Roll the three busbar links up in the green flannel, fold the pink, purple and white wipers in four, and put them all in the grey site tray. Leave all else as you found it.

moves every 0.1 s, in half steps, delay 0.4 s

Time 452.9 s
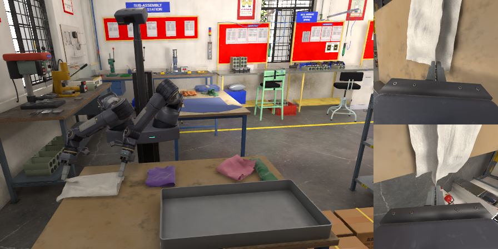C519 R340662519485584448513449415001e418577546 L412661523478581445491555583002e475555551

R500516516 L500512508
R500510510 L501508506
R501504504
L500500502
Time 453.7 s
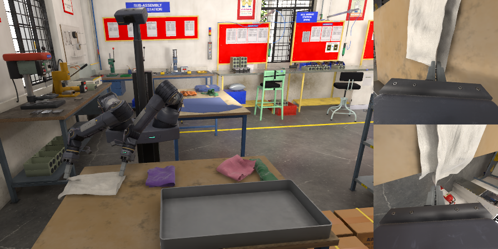C519 R339664525485584448513449415001e417580546 L411662527478581445491555583002e474556550

R500498502500500500507 L500498502500500500506
hold
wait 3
R500498502500500500506 L501498504500500500508
R499494504 L502494508
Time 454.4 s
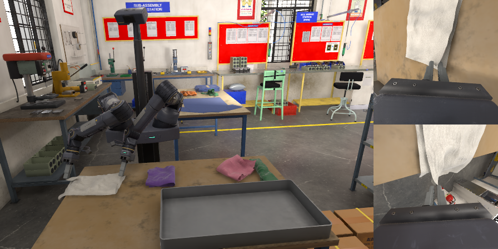C519 R339664525485584448513449415007e417579546 L411663527478581445491554583006e474556550

R498490509e498502500 L503490514
R494482516e498496499 L503482522
R490474519e493492498 L505476530
R486468520 L508470531
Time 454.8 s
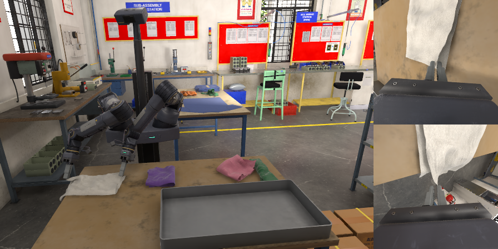C519 R339664525485584448513450415007e417579546 L411663527478581445491554583006e474556550

R488466517 L509466529
R486466512 L512464518501498498500
R486466503500500498500 L516462508503498497500
R485464497499500494500 L520458499508496492500
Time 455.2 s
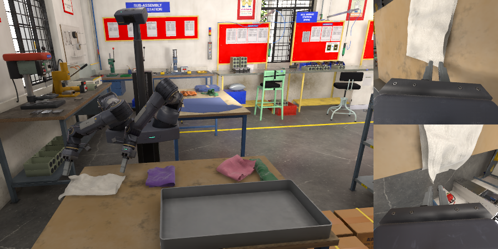C519 R337660528485584448513450415013e416578545 L412659532478581445491554583014e475553551

R485464496500500492500 L526454498516492488500
R482462494500500490500e469468491 L529448493521488485500
R482460492500502490500e466468494 L533444492525484484500
R481460490501502487500e464464494 L537444493526482481500
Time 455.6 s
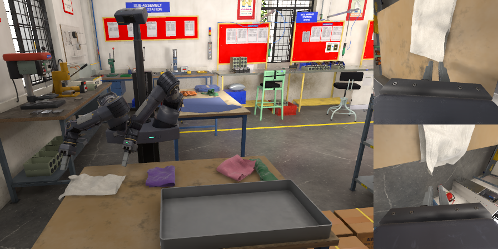C519 R335653529486584448512449415013e414574544 L415651534480582446491553584014e477546554

R483460488501500487500e464464496 L538446495528482481500
R481460490501500485500e462468495 L542448496527482483500
R484460492501500487500 L545452497524482488500
R488462493500502490500 L548458501518482491500
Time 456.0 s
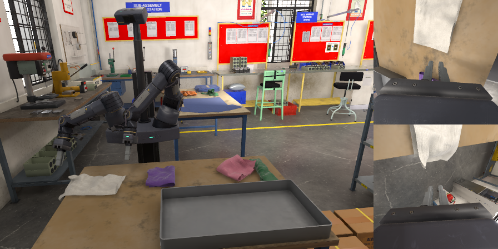C519 R331646527491585448508448415013e407566543 L421641532494590458488541590014e479533563

R490464492500502490506 L550460502513480495505
R491462490500502490500 L561462504508478500500
R493462489500504492509 L571464505505476503509
R493460489500508492500 L588464507503474505500
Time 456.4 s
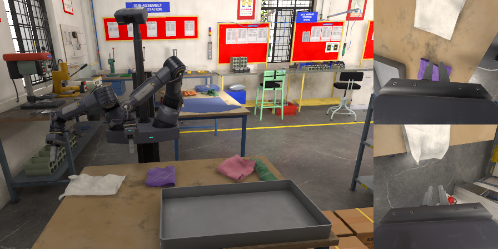C519 R327638525499586449503449414013e399559542 L429630531508596475480527594014e484529567

R495460489502508491513e500480508 L595464508504472507504
R493458487502510491500e500484508 L603464510502468510500
R495460489502510491503e504484507 L603466510500468510503
R493462489500512492500 L605466509500470510500
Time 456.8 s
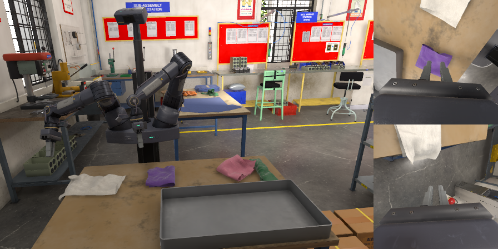C519 R325630523504586449498449414017e396553543 L442623532511598482465521591023e493524572

R495464489501512494504 L603468510500470510504
R495468489501512494500 L597472511500472508500
R496470491501510494503 L593476510498472509504
R496474493501508494500 L580478507498476509500
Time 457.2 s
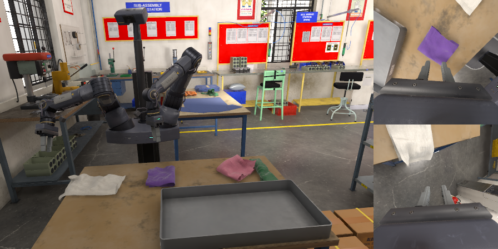C519 R324622520506586450488451414029e395549545 L463616533508599485444517581029e506519586

R497478495501508496504 L567482506499480506503
R497484497501506498500 L547486505499486504500
R497490497501504498500 L530492505501490504500
L513494503
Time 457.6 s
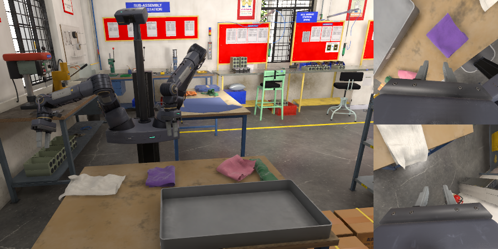C519 R323617518506586450480452415036e395545547 L481611534504599486430513570037e513514601

L505498503
hold
hold
hold
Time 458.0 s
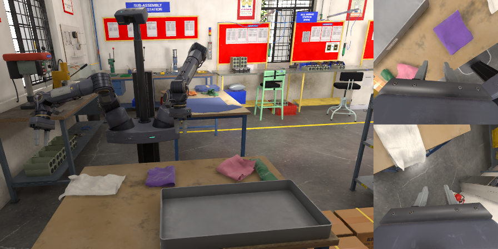C519 R322613516506587451475453415040e395544547 L492608535501599486422510562040e515513608

hold
R500498502 L498500500
hold
hold
L499498502
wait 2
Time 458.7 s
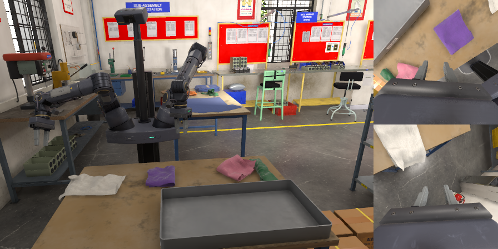C519 R322613516506587451475453415040e395544547 L492608535502599487422510562040e515513608

R496500501
R491504496499502502500
R483512490497502505500
R475520481496504507500e486506493
R467528475494504508500e476502494
R458534469492506510500e467504492
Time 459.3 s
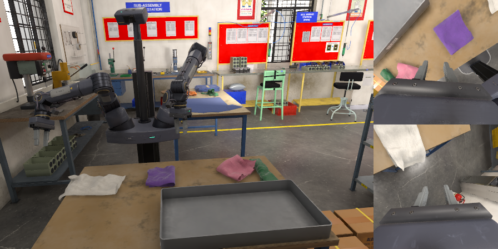C519 R322613516506587450475453415040e395544547 L492608535502599486422510562040e515513608

R450538465492510510500e465506490
R445542460491514513500e461506491
R440548457489516513500e454506490
R436552456489520513500e451508491
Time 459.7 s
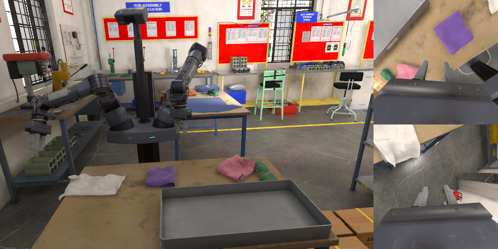C519 R318617512501585448475450417040e392545546 L492608535502599486422510562040e515513608

R434552458489524513500e445508493
R431556461487530513500e441508496
R430556468488534511500e436508497
R432556475489540507500e432510500
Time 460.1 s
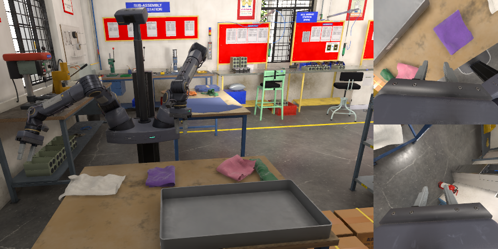C519 R305628503488581443472442424040e383546544 L492608535502599486422510562040e515513608

R434556483491546504500e431508502
R441558496494550501500e430510507
R450556508499554494500e429508511
R463554517502556489500e428508516
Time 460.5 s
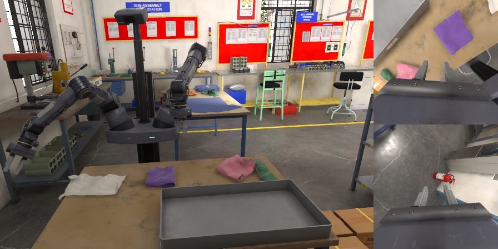C519 R291640495469575441462434436040e371548543 L492608535502599486422510562040e515513608

R477550524504556483500
R495550532508556475500
R510542535511554470500
R529538536514552464500
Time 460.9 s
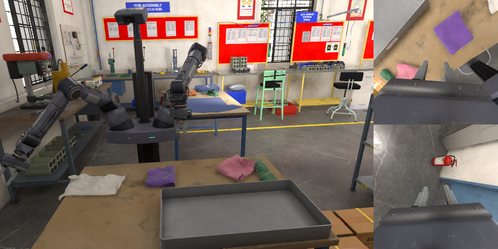C519 R279652494451574454441433456040e356550544 L492608535502599487422510562040e515513608

R545532534516544457500
R560530535519536450500
R572528534520528446500
R581522530517520442500
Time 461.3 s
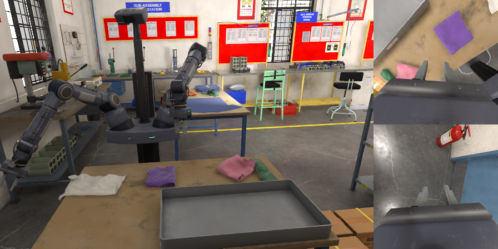C519 R278661499450583475419445477040e342551549 L492608535502599486422510562040e515513608

R586512524514512441500
R585498519510508440500
R579484512507504443500
R567472506502502448500e458528529
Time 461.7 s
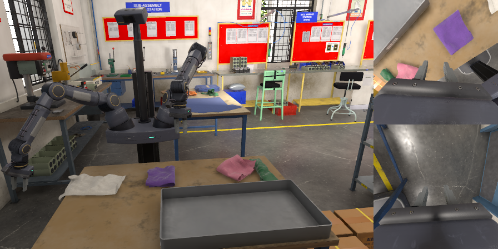C519 R291668506482598499402482499040e329554555 L492608535502599486422510562040e515513608

R556464503498500451500e460526532
R546460501495498456500e466524529
R535462500493498465500
R527464500493498471500
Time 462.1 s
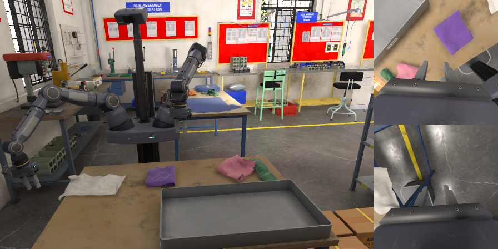C519 R306667509518598505402518504040e320559561 L491608535502599487422510562040e515513608

R518470500495498479500
R513478501496500484500
hold
R502496501
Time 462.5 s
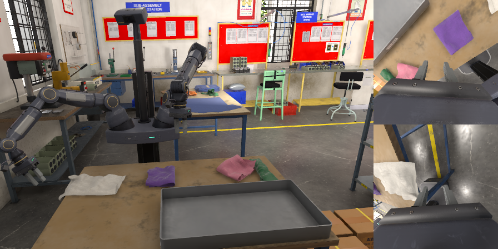C519 R316660509547588503412547502040e313563567 L491608535502599486422510562040e515513608

hold
hold
hold
R505502503499500494506
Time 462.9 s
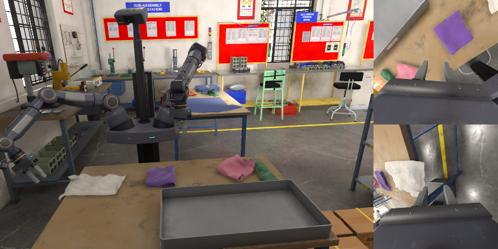C519 R318656508557582500418557500040e311564569 L491608535502599486422510562040e515513608

R510506506499500488512
R518516506500500482500
R524524506500500475519
R531530509500498467500
R533532510499500463506
R535532508501500461500
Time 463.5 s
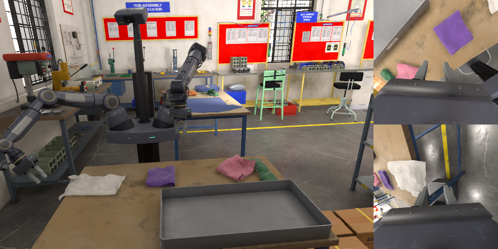C519 R320657509562579500421562500043e310566569 L491608535502599487422510562040e515513608

R535534508501500461506
R531532509500500465500
R527526508499500469507
R522518507499500478500
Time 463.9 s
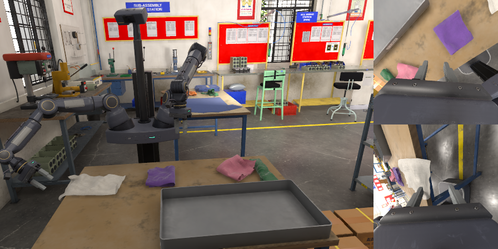C519 R326663510578562500438578500065e308580568 L491608535502599486422510562040e515513608

R517512504500500484500
R507504504
hold
hold
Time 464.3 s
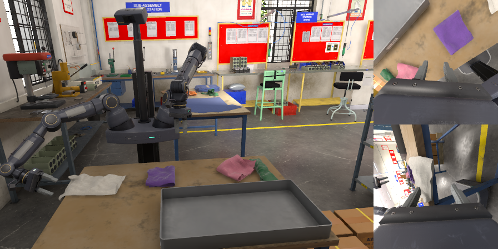C519 R331670511591542500458591500078e310599567 L491608535502599486422510562040e515513608

R502498501
hold
R508496500
R515492503
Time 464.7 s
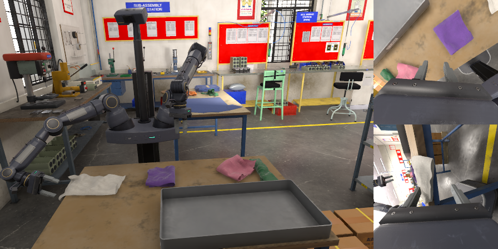C519 R333671512593537500463593500078e312605567 L491608535502599486422510562040e515513608

R525488502
R532486503500500500508
R538488503
R538490503
R538494503
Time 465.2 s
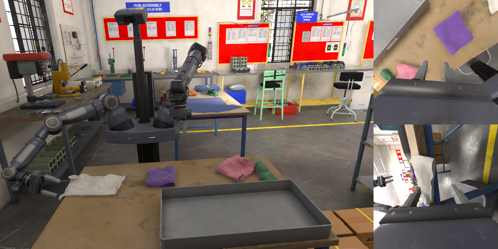C519 R335670512593537500463593500078e312603567 L491608535502599487422510562040e515513608

R538496503
R536496504
R538496503
R535496502
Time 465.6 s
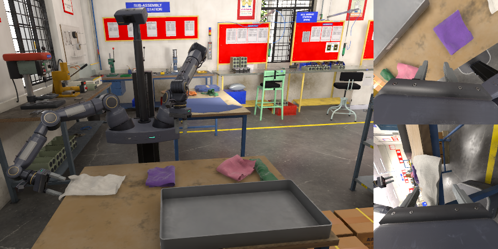C519 R342668512593537501463593500086e310597568 L491608535502599487422510562040e515513608

R533496502
R525498502
R517498502
R507498502
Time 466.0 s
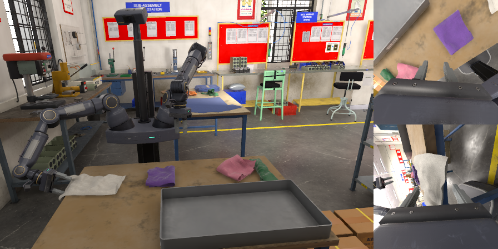C519 R349668512593537501463593500086e309593568 L491608535502599487422510562040e515513608

hold
hold
hold
R509500502
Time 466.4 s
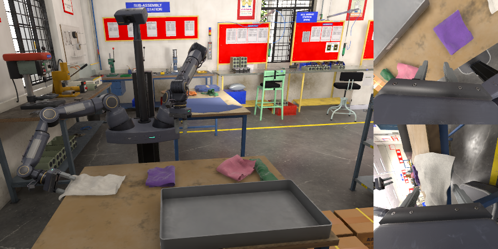C519 R354668512593537501463593500086e309592567 L492608535502599487422510562040e515513608

R517502502
R523504501
R519504502
R513500501
R504494501
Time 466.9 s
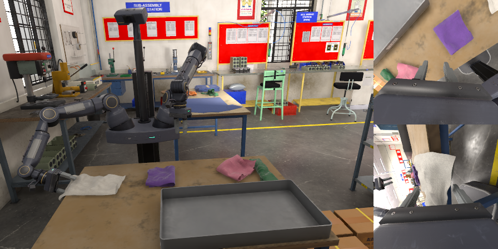C519 R355668512593537501463593500086e309592567 L491608535502599486422510562040e515513608

R500488502
R499488502
R494488501
R490490500
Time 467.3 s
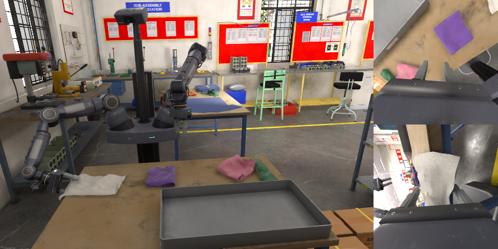C519 R358669512593537501463593500086e309592567 L492608535502599487422510562040e515513608

R488490501
R488492501
R485490499
R488490501
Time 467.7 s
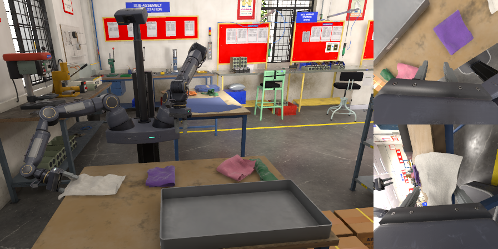C519 R357667512593537501463593500086e309590567 L492608535502599487422510562040e515513608

R492488500
R494486501
R496482501
R499480502
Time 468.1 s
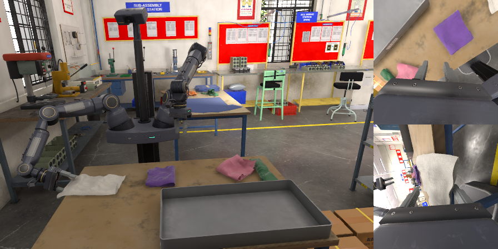C519 R354665512593537501463593500086e309589567 L492608535502599486422510562040e515513608

R500482502e496490507
R502486501e496496507
R502490501 Le506504499
hold
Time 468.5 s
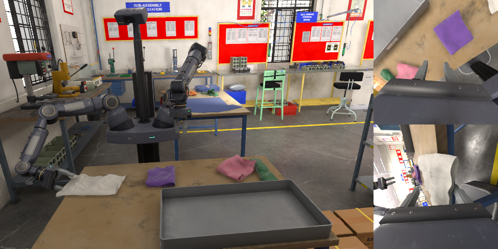C519 R353663511593537501463593500086e308588568 L491608535502599487422510562040e515513608

hold
hold
hold
hold
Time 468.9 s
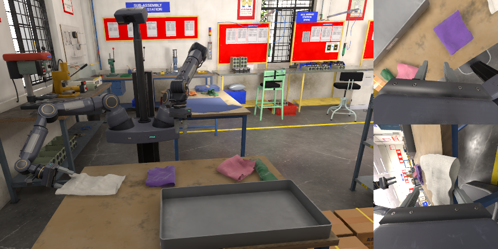C519 R353660511593537501463593500086e307586569 L491608535502599486422510562040e515513608

R500498502498500500485
hold
R500498502500500500500
hold
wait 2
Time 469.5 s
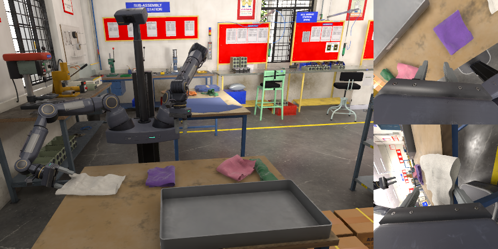C519 R353660511593537500463593499086e307586569 L492608535502599486422510562040e516513608

R500498502500500500486
R500500502
hold
hold
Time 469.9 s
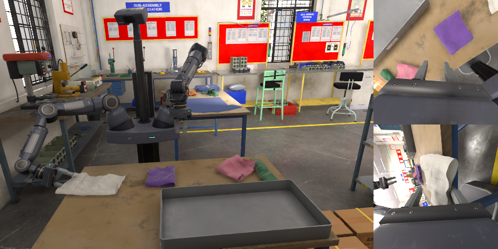C519 R353660511593537501463593500071e307586569 L492608535502599487422510562040e516513608

R500498502500500500485
hold
hold
hold
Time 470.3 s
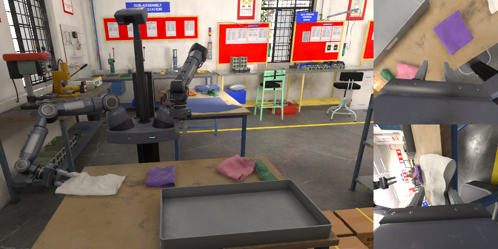C519 R353660511593537501463593500057e307587569 L491608535502599487422510562040e516513608

R500498502498500500486
hold
hold
R500500502
R500500502500500500486
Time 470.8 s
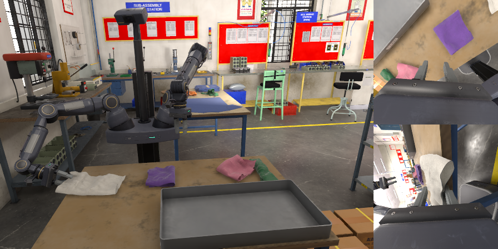C519 R353660511593537501463593500042e307587569 L491608535502599486422510562040e516513608

hold
R500498500
hold
R500498502
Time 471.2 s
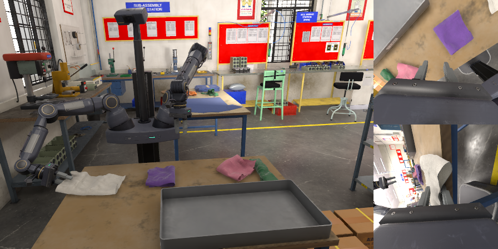C519 R353661511593537500463593499021e307587569 L492608535502599486422510562040e516513608

hold
hold
hold
hold
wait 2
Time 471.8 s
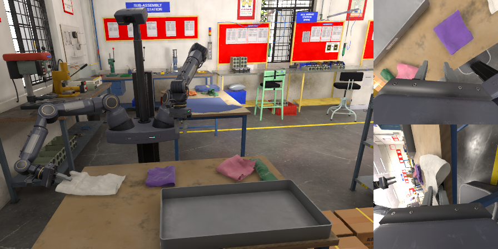C519 R353661511593537500463593499014e307587569 L492608535502599486422510562040e516513608

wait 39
R500498502500500500493
R500498502500500500493
R500498502500500500493
hold
R502498501500500500495
R502498501500500500495
R502498501500500500495
R500498502500500500495
R500498502500500500495
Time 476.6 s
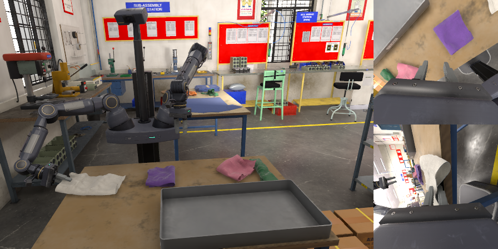C519 R353661511593537500463593500010e307587569 L492608535502599486422510562040e516513608

hold
hold
hold
R507490502499500506500
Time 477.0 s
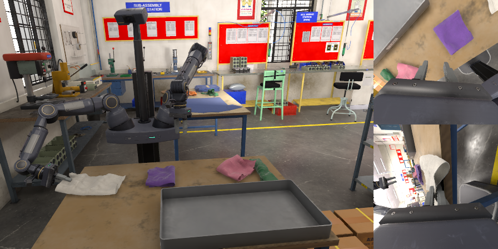C519 R353661511593537501463593500007e307587569 L492608535502599486422510562040e516513608

R511480502499500515500
R519466502500500525500
R525458502499500531500
R529454501500500535500
R529456501499500537500
R529464501498500535500
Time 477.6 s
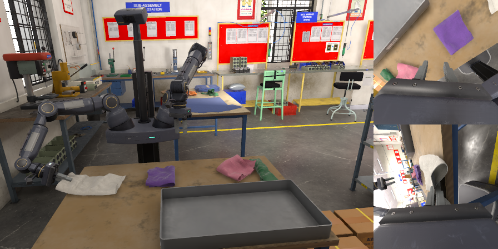C519 R354659511591541500459591500003e307583569 L491608535502599487422510562040e516513608

R529468501500500533500
R529470501500500533500
R531472501500500533500
R532476503500500533500
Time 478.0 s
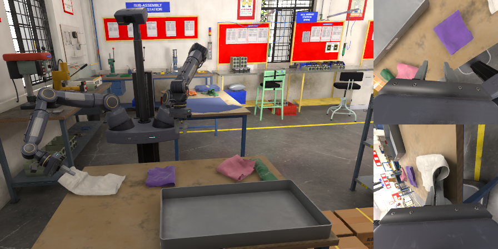C519 R359651511579561500439579500003e311562569 L492608535502599487422510562040e516513608

R533478502500498533500
R533484502500498535500
R533490500500500535500
R533494500500500535500
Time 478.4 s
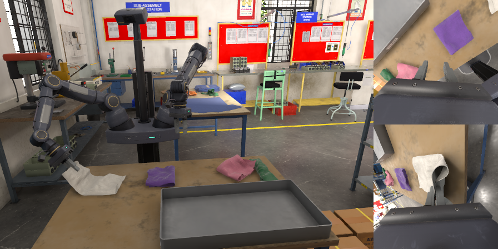C519 R365645511563578500422563500003e320546569 L492608535502599487422510562040e516513608

R533498500500500535500
R533500502498500535500
R535500502499500537500
R535500502499500537500
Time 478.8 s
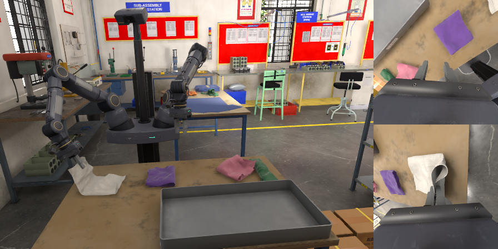C519 R372642511542591501409542499003e333535566 L492608535502599487422510562040e516513608

R535500500499500537500
R533502500500500535500
R531502501500500535500
R529504501500500533500
